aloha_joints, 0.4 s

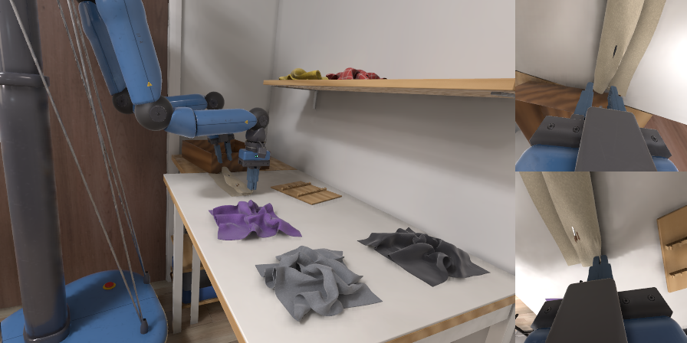R joints 3 9 86 0 -95 -85, 490 -237 32, 0 0 -100, 99 -14 0, 2. L joints -31 11 89 -6 -88 -68, 499 -10 75, 24 -3 -97, -96 14 -24, 30. Torso joints 704. Base. Camera -46 -1047 336, 55 80 -25, 83 -54 8
[-0.540, 0.198, 1.559, -0.097, -1.536, -1.182, 0.32, 0.053, 0.151, 1.508, 0.001, -1.661, -1.480, 0.02, 0.704, 0.000, 0.000, 0.000]

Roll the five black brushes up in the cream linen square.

[-0.491, 0.358, 1.340, -0.015, -1.669, -1.226, 0.32, 0.053, 0.150, 1.509, 0.001, -1.662, -1.480, 0.00, 0.704, 0.000, 0.000, 0.000]
